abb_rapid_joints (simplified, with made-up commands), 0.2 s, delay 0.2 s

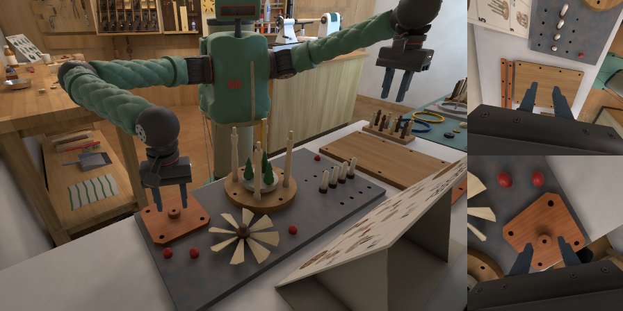R joints 103 49 -103 86 -82 87 -143, 880 -369 866, 0 0 -100, -3 -100 0, 49. L joints 124 42 -110 92 114 -93 -24, 816 251 1070, 0 0 -100, -93 -35 0, 31. Torso joints 472. Camera 1395 -320 1287, -85 18 -50, 22 98 -2
T_ROB_R: MoveAbsJ [103.0,49.4,-102.9,86.1,-81.7,87.1,-142.5], v10, fine, tool0;
T_ROB_R: g_MoveTo 49.3;
T_ROB_L: MoveAbsJ [123.6,42.5,-110.1,91.6,113.7,-92.6,-23.8], v10, fine, tool0;
T_ROB_L: g_MoveTo 30.5;
Set_torso [471.6];

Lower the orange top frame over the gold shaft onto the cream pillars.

T_ROB_R: MoveAbsJ [101.6,49.5,-103.1,86.4,-82.6,85.8,-142.4], v30, fine, tool0;
T_ROB_L: MoveAbsJ [123.6,42.5,-110.1,91.7,113.7,-92.6,-23.8], v10, fine, tool0;
